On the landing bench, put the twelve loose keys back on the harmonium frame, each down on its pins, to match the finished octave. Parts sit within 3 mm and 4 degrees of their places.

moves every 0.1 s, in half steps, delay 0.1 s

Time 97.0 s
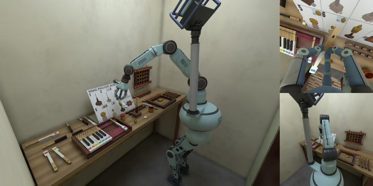C521 R463609499471596495579527556005t500485646i507506643m497506645e560509517

R473536400509484473500
R475544405508486479500
R480564412506486485500
R485580424504486491500
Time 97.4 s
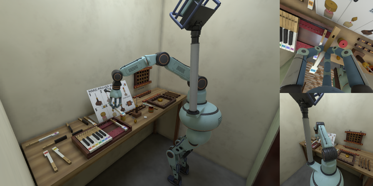C521 R458618477490600499575508566005t500484646i507506643m497506645e545528503

R490584450503490495500
R496580474
R500556492498498501500
R501534498
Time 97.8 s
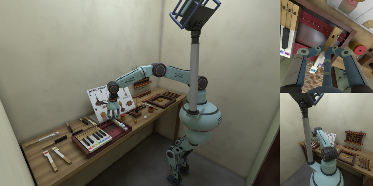C521 R457636467494600501571503571005t500484646i507506643m497506645e539547494

R500514500
R500504500
hold
hold
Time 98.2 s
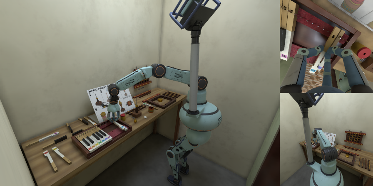C521 R457639467494600500570504571005t500484646i507506643m497506645e538548494

hold
R498502499
R496504499
R498506499
R500506500
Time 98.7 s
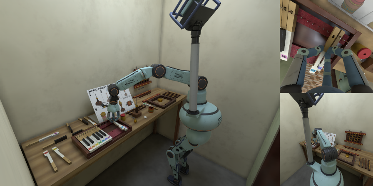C521 R456639467493600500570504571005t500484646i507506643m497506645e538549494

R500508500
R500510500
R500512500
R500512500
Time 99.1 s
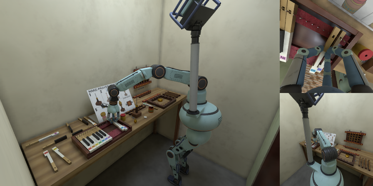C521 R456641467493600500570504571005t500484646i507506643m497506645e538550494

R500510500
hold
hold
R500500500
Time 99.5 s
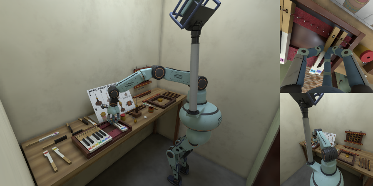C521 R456643467494600500571504571005t500485646i507506643m497506645e537551494

hold
hold
Rt500514493i487491491m514489489
R500498500t500501500i499500500m501500500
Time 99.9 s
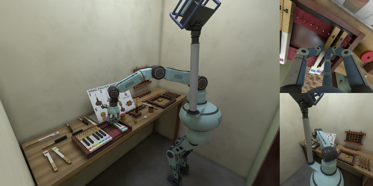C521 R456643467493600500571504571005t500485646i507506643m497506645e537551494

Rt500498500i502501500m498501500
Rt500496500i503502500m497502500
R500498500t500490499i509505500m486506500
R500496500t500481499i517508502m479509501
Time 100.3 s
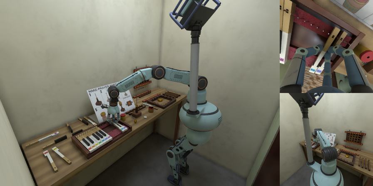C521 R456643467493600500570504571012t500480647i509508644m494508645e537551494

R500494500t500487500i516508502m480508501
R500492500t500494500i512505502
R500486500i506503501
R500484500
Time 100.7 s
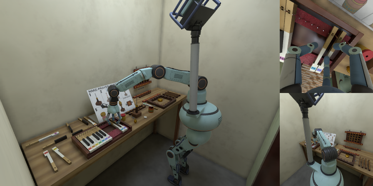C521 R456641467493600500571504571047t500466646i526515646m474516646e537550494

R500486500i502501500
R500488500m499500500
R500492500i501500500
hold
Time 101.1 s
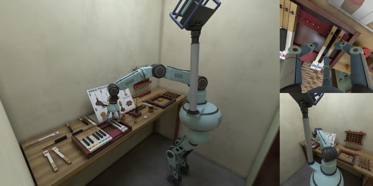C521 R456638467493600500570504571050t500467646i528517646m472517646e538549494

hold
R501488502499500502500
R502474507499498504500
R508464519496492509500
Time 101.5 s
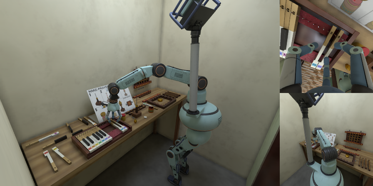C521 R456636467492600500570505571050t500467646i528516646m472517646e538547495

R517458531492486514500
R527452548490482522500
R534448561492478529500
R539442570495476534500
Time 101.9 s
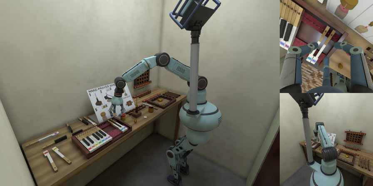C521 R460626476479597493560519578050t500467646i528516646m472517646e545529502

R544440576497478536500
R549436583502480540500
R552434586506482541500
R555430591512482540500
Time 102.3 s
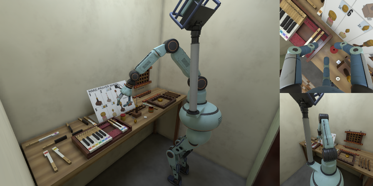C521 R469612493452587488539533586050t500467646i528516646m472517646e562506514

R554430593517486539500
R550438584518490534500
R548444579521492530500
R548448579524496527500
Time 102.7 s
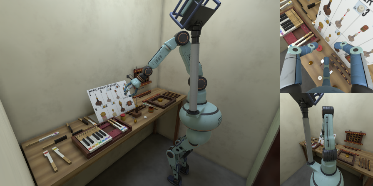C521 R480597512430571492521531593050t500467646i528516646m472517646e583493523

R548454579524500525500
R544466569524500521500
R535482555521500516500
R522500535512502509500
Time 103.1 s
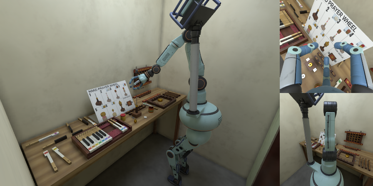C521 R490588529419558503515517597050t500467646i528516646m472517646e597487526

R509512515505502503500
R501512504
hold
hold
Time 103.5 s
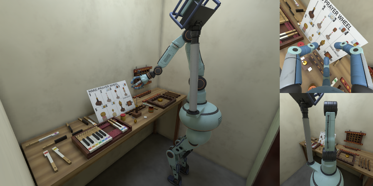C521 R491589532417556506516513598050t500467646i528516646m472517646e598487527

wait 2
B500502500
B500504500
B500506500
B501508500
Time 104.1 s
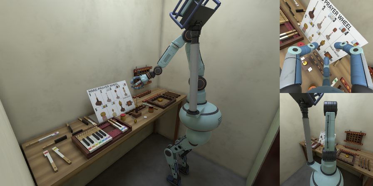C521 R491589531417556506516513598050t500467646i528516646m472517646e597487526

B501511500
B501513500
B501515500
B501516500
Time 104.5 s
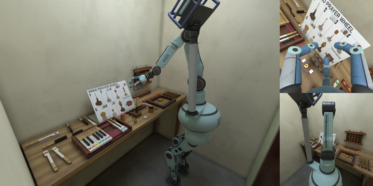C521 R488589528417556506516513598050t500467646i528516646m472517646e594487523

B502518500
B502520500
B502522500
B502524500
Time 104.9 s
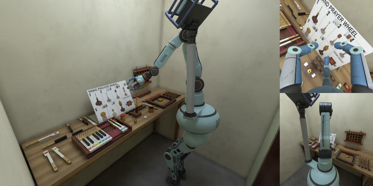C521 R483589524417556506516513598050t500467646i528516646m472517646e589487517

B502526500
B502528499
B502529499
B502530500
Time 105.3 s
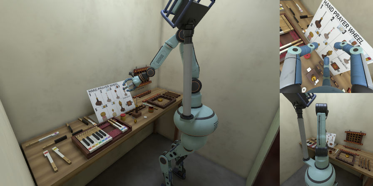C521 R474589515417556506516513598050t500467646i528516646m472517646e580487509

B502531500
B503533500
B503534500
B503535500
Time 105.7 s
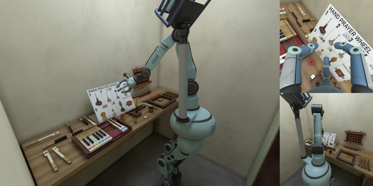C521 R464589505417556506516513598050t500467646i528516646m472517646e571487500

B503536500
B503537500
B503538500
B503539500
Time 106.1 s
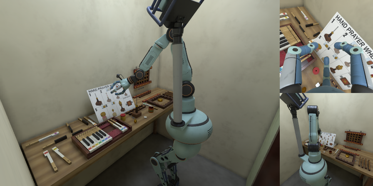C521 R453589494417556506516513598050t500467646i528516646m472517646e559487489

B503539500
B503539499
B503539499
B503539500
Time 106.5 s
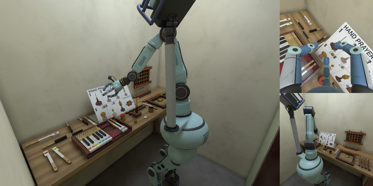C521 R440589482417556506516513598050t500467646i528516646m472517646e547487477

B503540500
B503540500
B504541500
B504540500
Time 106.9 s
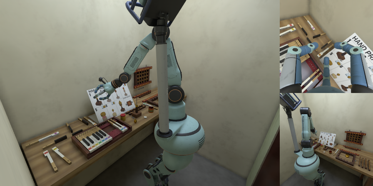C521 R428589470417556506516513598050t500467646i528516646m472517646e534487464

B503540500
B503539500
B503539500
B503538499
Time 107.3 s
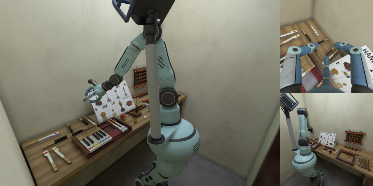C521 R415589458417556506516513598050t500467646i528516646m472517646e522487452

B503536499
B503535500
B503535500
B502534500
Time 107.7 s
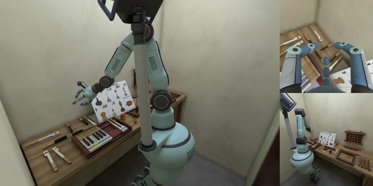C521 R403589447417556506516513598050t500467646i528516646m472517646e510487441

B502532500
B502531500
B503530500
B503528500
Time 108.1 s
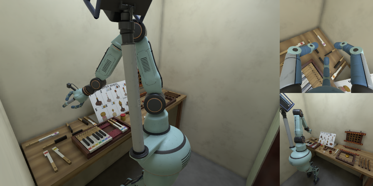C521 R393589436417556506516513598050t500467646i528516646m472517646e500487430

B502527500
B502525500
B502524500
B502522500
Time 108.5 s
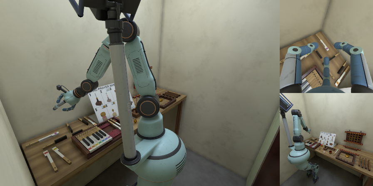C521 R384589428417556506516513598050t500467646i528516646m472517646e491487422

B501519499
B501518499
B501516500
B501514500
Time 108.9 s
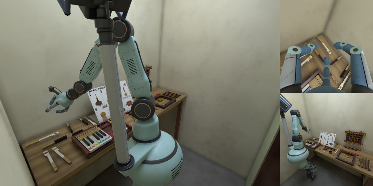C521 R378589422417556506516513598050t500467646i528516646m472517646e484487416

B501512500
B501510500
B501508500
B501505500
